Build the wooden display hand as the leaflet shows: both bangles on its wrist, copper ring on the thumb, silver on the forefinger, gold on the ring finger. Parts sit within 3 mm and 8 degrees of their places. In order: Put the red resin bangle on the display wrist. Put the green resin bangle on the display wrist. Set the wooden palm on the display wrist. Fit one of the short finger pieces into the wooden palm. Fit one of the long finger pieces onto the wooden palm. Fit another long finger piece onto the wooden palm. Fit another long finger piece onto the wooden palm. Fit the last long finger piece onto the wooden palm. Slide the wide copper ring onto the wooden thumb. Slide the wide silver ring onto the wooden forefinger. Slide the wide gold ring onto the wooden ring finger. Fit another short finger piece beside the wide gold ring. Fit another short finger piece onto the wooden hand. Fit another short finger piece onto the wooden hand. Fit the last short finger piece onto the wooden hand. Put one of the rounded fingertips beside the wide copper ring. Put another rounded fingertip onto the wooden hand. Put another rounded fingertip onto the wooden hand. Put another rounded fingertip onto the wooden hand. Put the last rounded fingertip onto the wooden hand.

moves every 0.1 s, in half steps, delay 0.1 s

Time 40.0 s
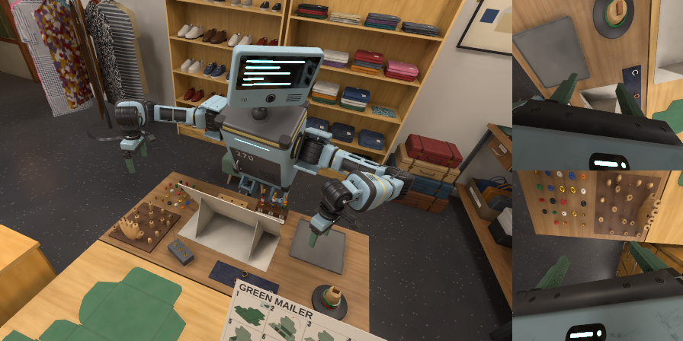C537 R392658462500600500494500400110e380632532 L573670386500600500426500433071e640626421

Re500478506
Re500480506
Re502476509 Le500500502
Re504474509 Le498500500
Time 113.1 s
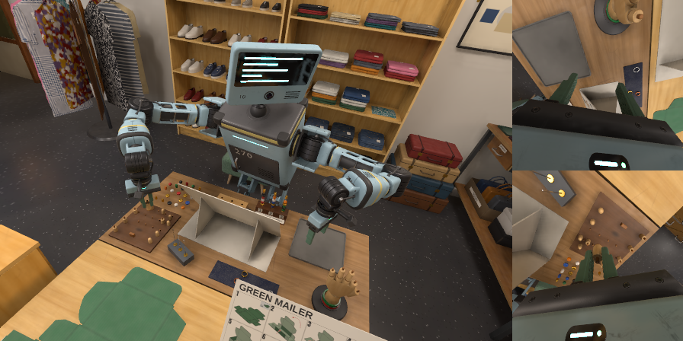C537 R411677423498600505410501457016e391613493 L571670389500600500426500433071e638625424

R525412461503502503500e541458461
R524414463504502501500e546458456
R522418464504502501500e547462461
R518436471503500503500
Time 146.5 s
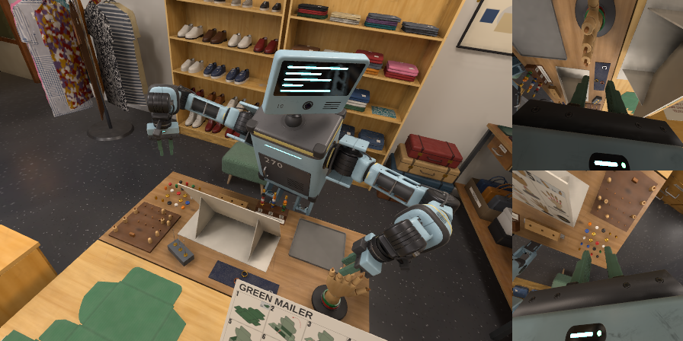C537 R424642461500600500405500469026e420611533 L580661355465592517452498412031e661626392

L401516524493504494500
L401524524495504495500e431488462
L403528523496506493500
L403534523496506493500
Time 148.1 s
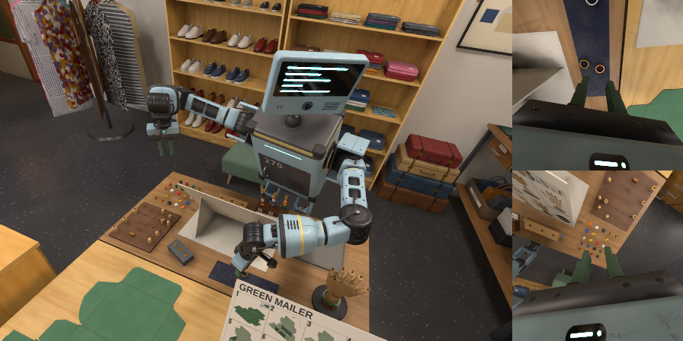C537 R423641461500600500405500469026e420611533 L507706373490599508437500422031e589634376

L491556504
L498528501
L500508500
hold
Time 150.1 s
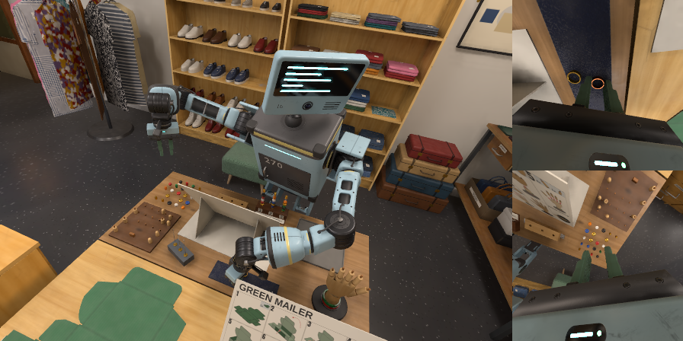C537 R424642461500600500405500469026e420611533 L505723373492599507435500424022e582645379

L505452497501498504500e519468488
L512422495502498507500e531458485
L520404493504496507500e543454484
L532396490506494510500e558452484
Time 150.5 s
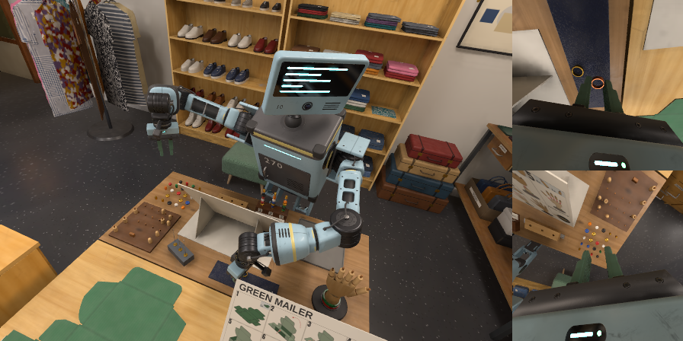C537 R423642461500600500405500469026e420611533 L506714372489599507437499423022e586640377

L540402488508494510500e568456486
L552404484506494510500
L562410485506494510500
L572420483506494510500
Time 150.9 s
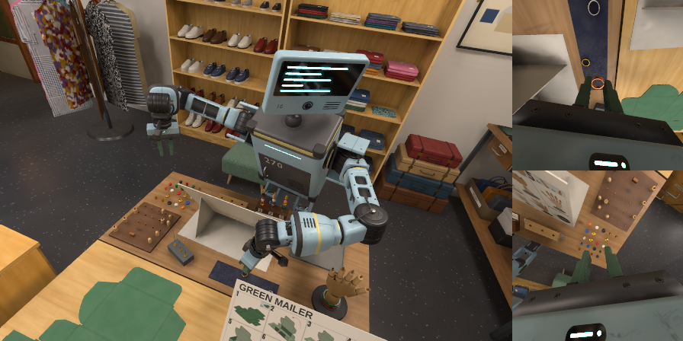C537 R423642460500600500405500469026e420611533 L515692370481598510441497420022e601630374

L579428481506494510500
L586436479506494510500e598482511
L590442478506494510500e597486517
L594450479508494508500e597490525
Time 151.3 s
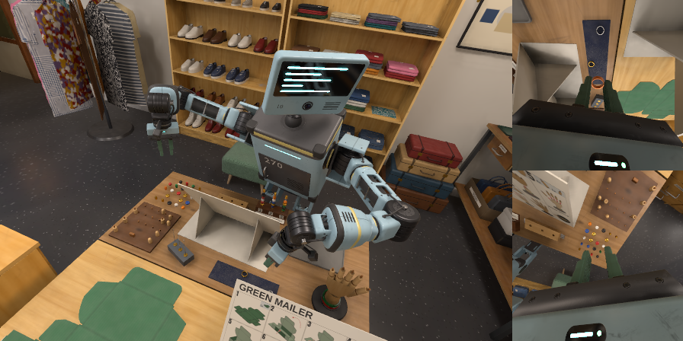C537 R424642460500600500405500469026e420611533 L531675365473595513445495417022e622625375

L597452477508494510500
L599462476506494510500
L602474479506496508500
L603472477506496510500
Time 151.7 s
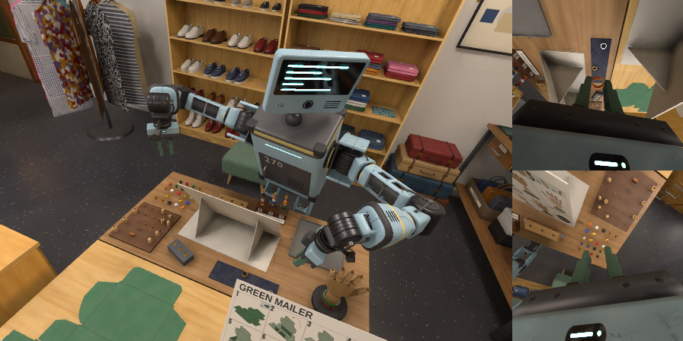C537 R424642461500600500405500469026e420611534 L553665361465592516449496414022e643624381

L603478477508494510500
L605488475508494508500
L605494475508494508500
L603502475506494510500
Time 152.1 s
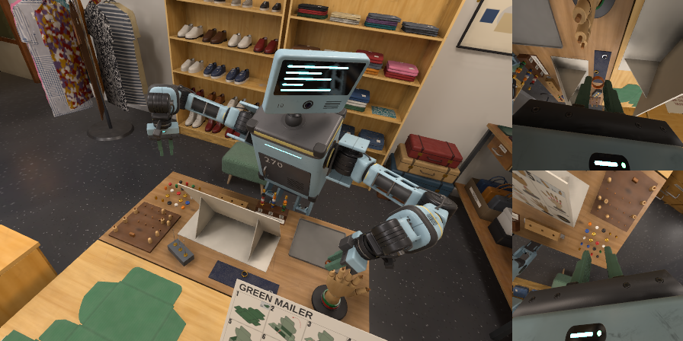C537 R424642461500600500405500469026e420611534 L575661356457588519453497412022e659627391

L605510475506496510500
L605516475508496510500
L603522477508494508500
L596534479506494508500
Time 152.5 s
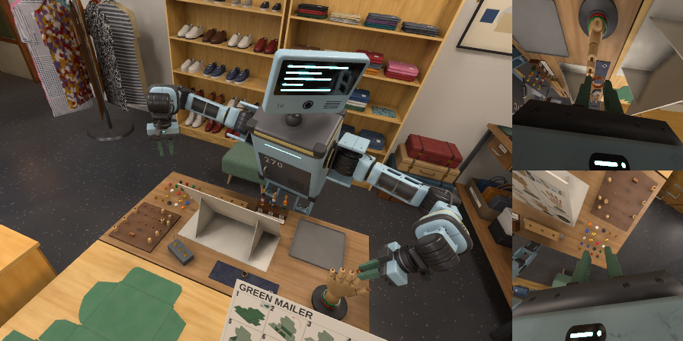C537 R424642461500600500405500469026e420611534 L598662351450584522457498410022e670629401

L583546484506494508500
L543550494505496505500
L503544505503498503500
L488526505
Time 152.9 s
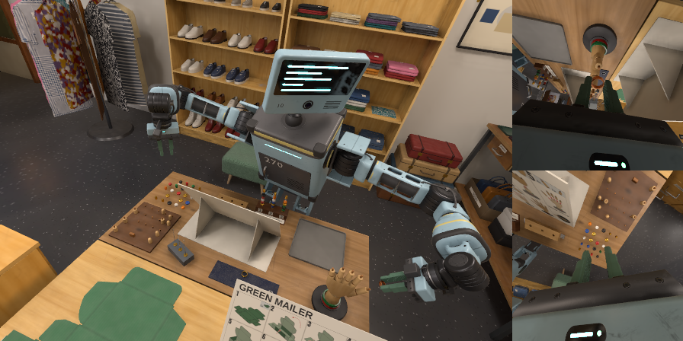C537 R424641460500600500405500469026e420611534 L615671348444579524461500408022e675631406

L493510502
hold
hold
hold
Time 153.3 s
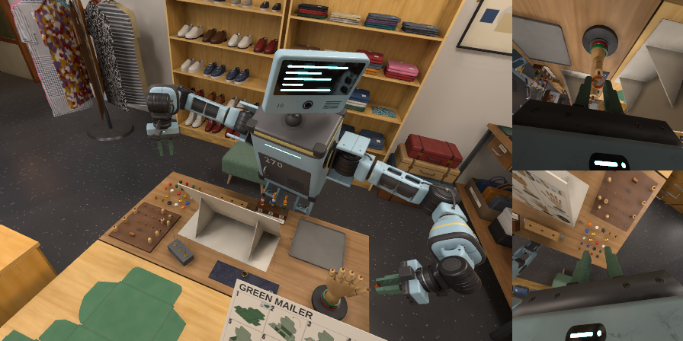C537 R424642461500600500405500469026e420611534 L614675349444579524461500408022e675631406

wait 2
L494508499501500502500
L490518499504502501500
L487522503504502501500
L486522505
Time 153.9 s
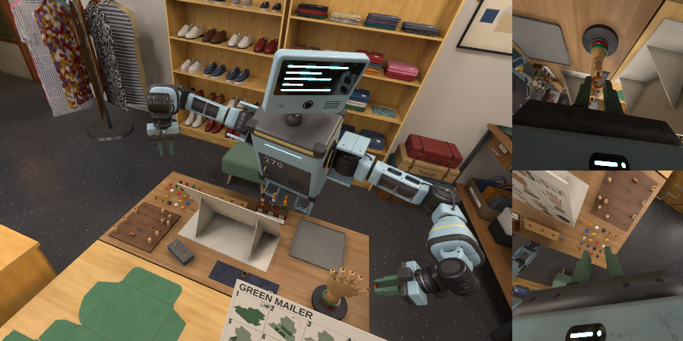C537 R424642461500600500405500469026e420611534 L612676348443578526460501408022e674631405

L486526507
L483528508
L483532508
L483532508
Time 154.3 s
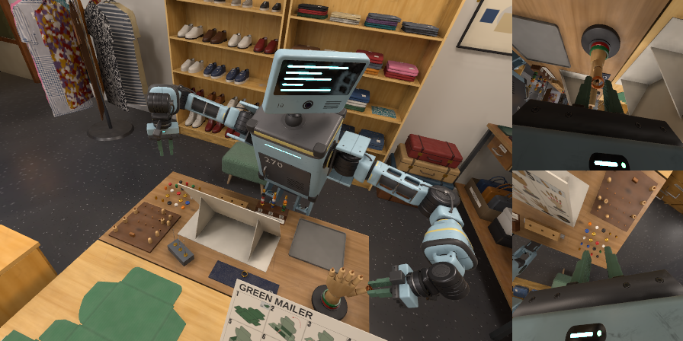C537 R424642461500600500405500469026e420611534 L609682350443578526460502408022e674632405

L482530508
L482528508
L486524507
L493518504
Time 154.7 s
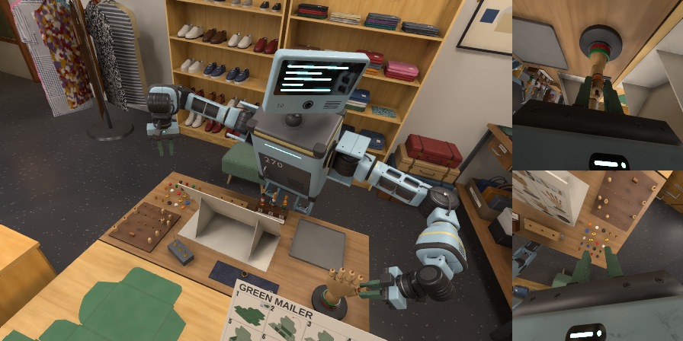C537 R424642461500600500405500469026e420611534 L605689352443578526460502408022e673633404

L498510501
hold
hold
hold
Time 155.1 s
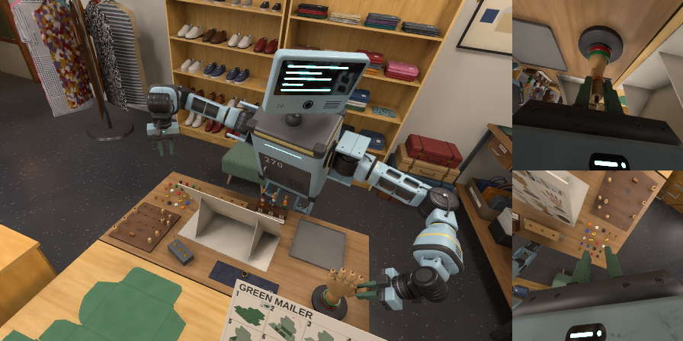C537 R424642461500600500405500469026e420611534 L605691352443578526460502408022e673634404

L500502500500500500510
L500502500500500500509
hold
hold
hold
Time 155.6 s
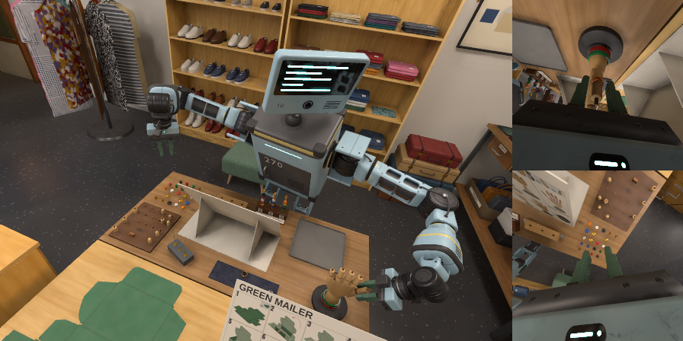C537 R423642461500600500405500469026e420611534 L604691352443578526460502408031e673634404

hold
L512484495
L523466489
L535452484
L536444480499500498500
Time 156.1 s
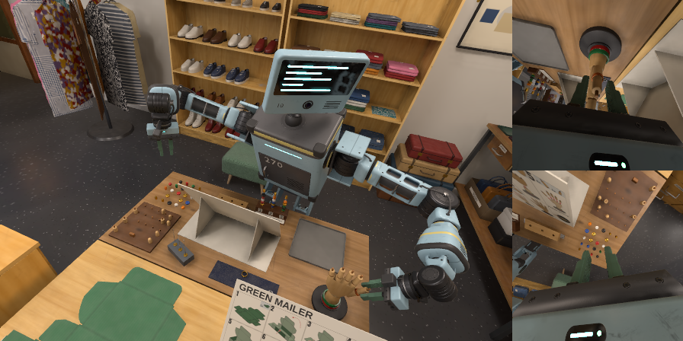C537 R423642460500600500405500469026e420611534 L608686351443578526460502408031e673633404

L513436474498500491500
L479432470495500486500
L440444470494500484500
L414458474492498482500
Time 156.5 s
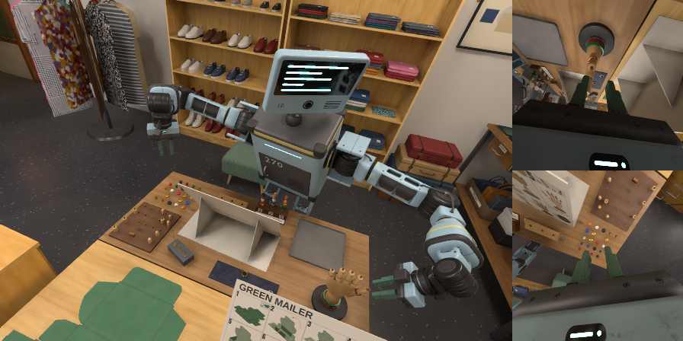C537 R424641461500600500405500469026e420611534 L608672345449582524460502408031e671632402

L402472481492498482500e442488446
L398482486492498482500e440484452
L398492495492498482500
L398504505492498482500
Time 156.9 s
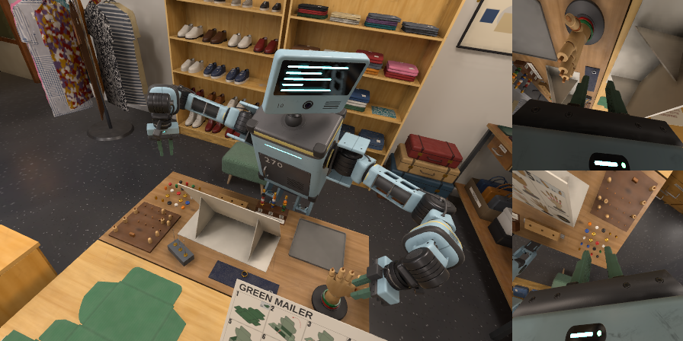C537 R424642461500600500405500469026e420611534 L586667341461590518462502408031e659629390

L399518515492498483500
L403530525492498483500
L411540533492498483500e441496472
L417546541492500483500
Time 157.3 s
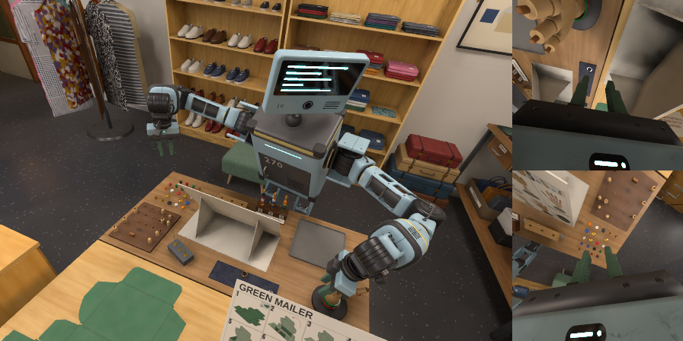C537 R424642460500600500405500469026e420611534 L565672344473595512463502407031e644629382

L422552546492500483500
L426560547492498482500
L430564546492498482500
L435568545492498483500
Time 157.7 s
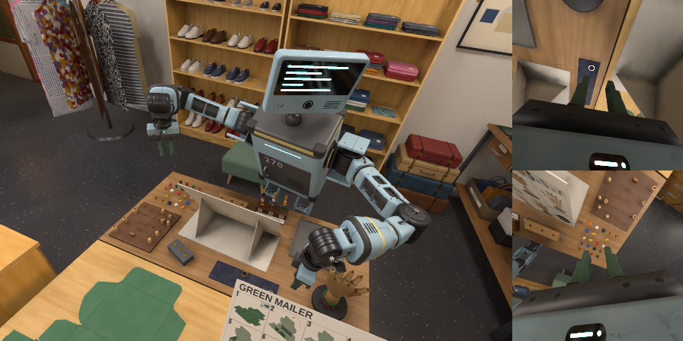C537 R424642461500600500405500469026e420611534 L548684354486599506464501407031e631630377

L443576539492498483500e424518489
L455584532494498484500e430522492
L473590518495498488500e453532498
L490590506e475538502
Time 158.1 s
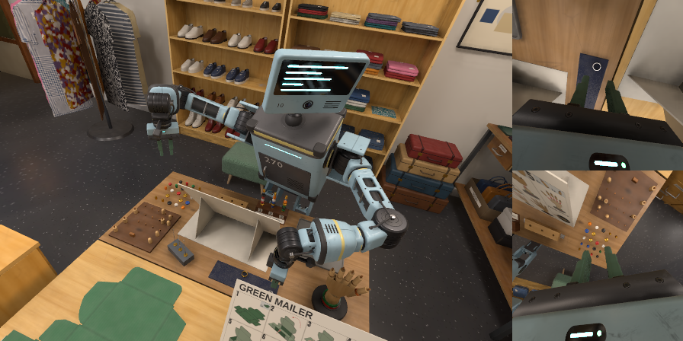C537 R423642461500600500405500469026e420610534 L537701362499600501466501406031e614634374

L500570500
L502554500
L500530500
hold
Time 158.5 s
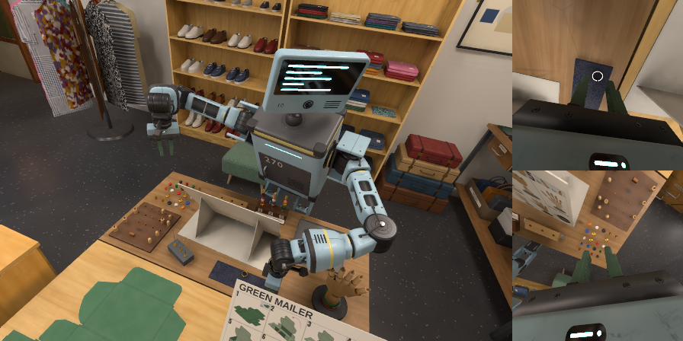C537 R424642460500600500405500469026e420610534 L537715362500600500466500406031e611641374

hold
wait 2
L500514500
L498530500
L498536501
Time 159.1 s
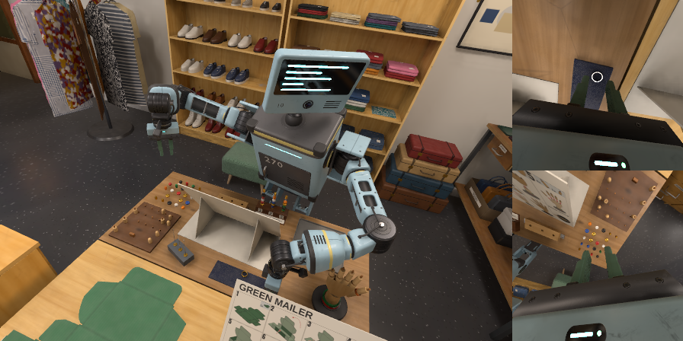C537 R424642461500600500405500469026e420610534 L536717362499600500466500406031e610643375

L498532501
L500520500
L500506500
hold
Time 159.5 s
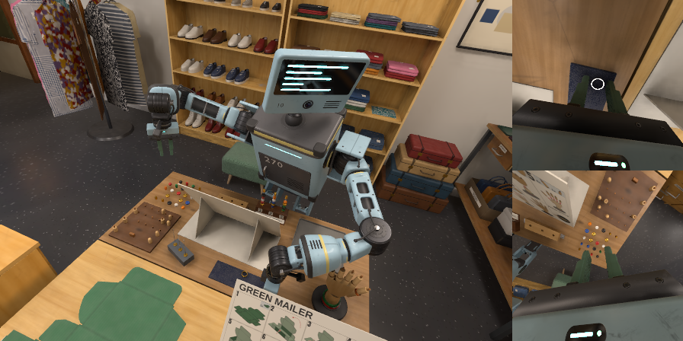C537 R423642460500600500405500469026e420610534 L536723362500600500466500406031e609646375

hold
L500500500500500500469
hold
hold
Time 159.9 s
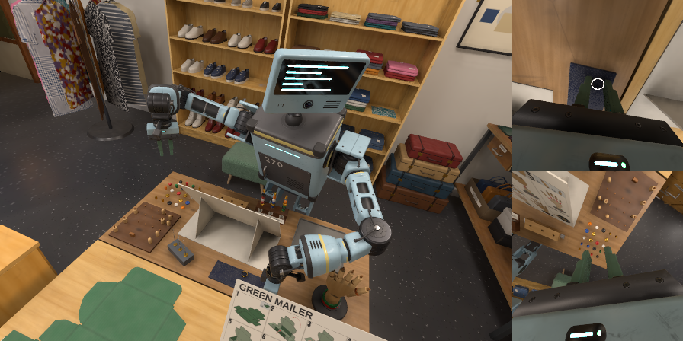C537 R424642461500600500405500469026e420610534 L536723362500600500466500406023e609646375

hold
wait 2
L502478500
L504454499500502500500
L517430496501502502500e528460495
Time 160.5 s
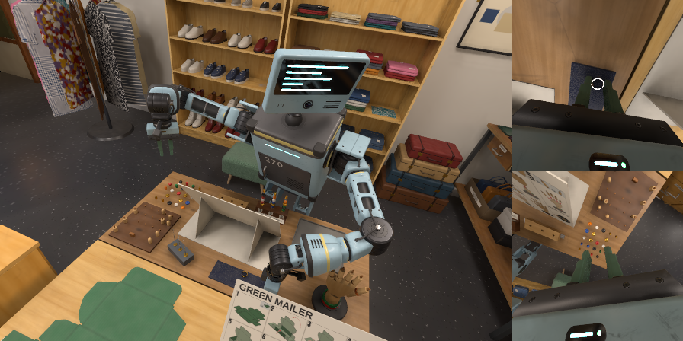C537 R423642460500600500405500469026e420610534 L536720362499600500466500406022e610645375

L532416496503502503500
L545406495503502505500
L553406495501504504500
L558410492501504502500
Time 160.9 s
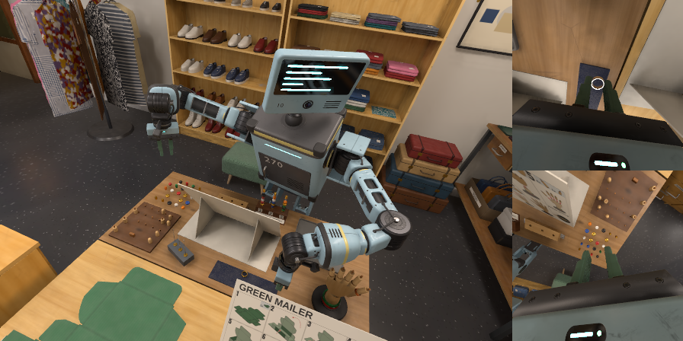C537 R423642460500600500405500469026e420610534 L544702361496600501464500407022e619637375

L558412490503504503500
L562414491503502503500e564464516
L567416490503502505500e565464521
L571420489
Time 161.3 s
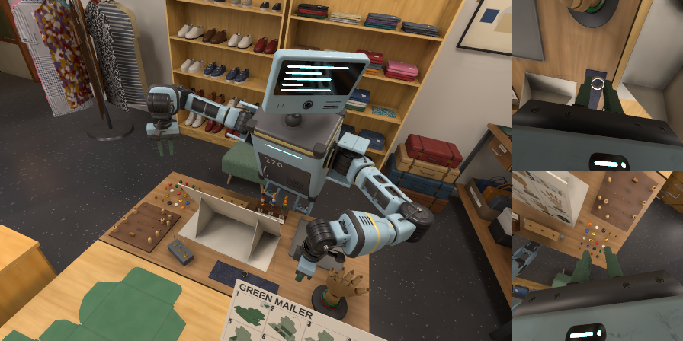C537 R423642460500600500405500469026e420611534 L557683360494600503462500407022e633629377

L575424488501502502500
L581434490503504503500
L586440487503504505500
L593454485501502504500
